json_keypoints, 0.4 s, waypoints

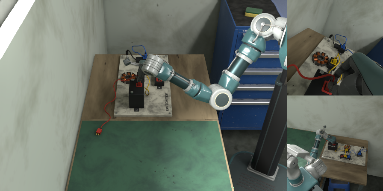R 324 -606 137, -1 -28 -96, -87 -48 15, 0, tips 18 39 123, 16 56 125, 6 45 63, -10 43 56, -22 42 51. Base. Camera 1387 65 1096, -65 -40 -65, -52 86 -1
{"arm": {"points": [325.7, -572.7, 251.9, 332.7, -601.5, 135.2, 315.3, -611.0, 138.2], "thumb": [17.5, 38.7, 122.5], "index": [16.0, 56.2, 125.4], "middle": [6.5, 45.0, 63.2], "ring": [-10.3, 43.1, 56.3], "little": [-22.0, 42.0, 50.9]}, "base": [0.0, 0.0, 0.000]}

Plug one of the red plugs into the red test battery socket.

{"arm": {"points": [325.9, -578.1, 250.6, 330.8, -604.3, 133.2, 313.5, -613.7, 136.3], "thumb": [16.5, 45.7, 120.5], "index": [18.0, 45.2, 121.4], "middle": [6.4, 44.8, 63.2], "ring": [-10.4, 43.2, 56.2], "little": [-21.6, 42.0, 50.7]}}
